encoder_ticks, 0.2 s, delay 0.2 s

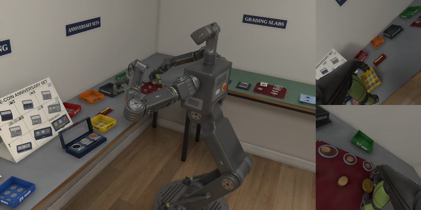R joints 86 56 -106 87 -127 48 -116, 589 -348 17, 2 -1 -100, 98 -21 2, 28, tips 16 17 107, 16 77 108, 6 43 74, -10 40 66, -21 39 60. L joints 59 76 -38 138 70 -90 55, 382 279 202, -1 0 -100, -100 0 1, 77, tips 15 -1 125, 24 -93 125, 6 -93 126, -10 -40 66, -22 -39 60. Torso joints 418. Base. Camera -615 1521 944, 47 -76 -45, -83 -55 6
3029,2680,840,3043,597,2591,725,28,16,17,107,16,77,108,6,43,74,-10,40,66,-21,39,60,2719,2908,1620,3615,2848,1021,2672,77,15,-1,125,24,-93,125,6,-93,126,-10,-40,66,-22,-39,60,418,0,0,2048

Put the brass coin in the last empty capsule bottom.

3030,2680,840,3043,598,2591,725,19,16,21,106,17,69,108,6,44,73,-10,40,66,-21,39,60,2719,2908,1620,3615,2848,1021,2672,76,15,-1,125,24,-92,125,6,-93,126,-10,-40,66,-22,-39,59,418,0,0,2048
